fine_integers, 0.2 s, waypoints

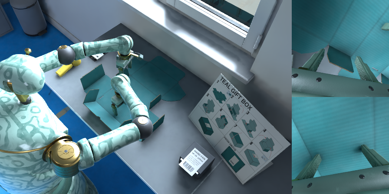R 533 -52 15, 0 -1 -100, 100 1 0, 105. L 675 81 78, -4 -1 -100, -95 -32 4, 80. Base. Camera 58 -707 1261, 40 41 -82, 71 -70 0
53339,-5168,1487,22041,22322,-66,10548,67529,8101,7790,25309,-18104,-345,7958,0,0,0

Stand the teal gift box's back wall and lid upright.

53315,-5221,799,22107,22266,-71,10590,68096,8043,5178,25449,-18061,-208,7958,-3,8,10
